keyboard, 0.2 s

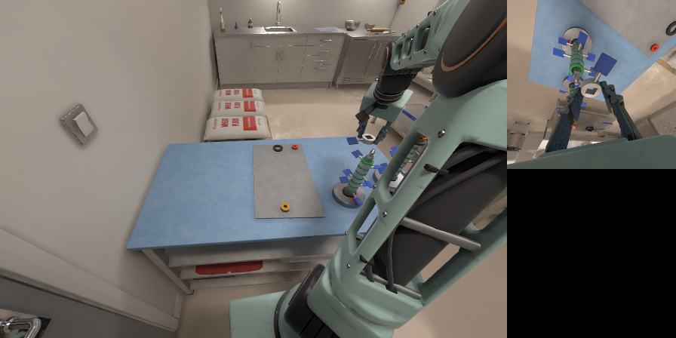R 392 366 529, 28 91 31, -74 0 68, 41. Base. Camera 680, 0 71 71, 100 0 0

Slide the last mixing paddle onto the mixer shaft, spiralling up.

> d4 f2 s5 x10
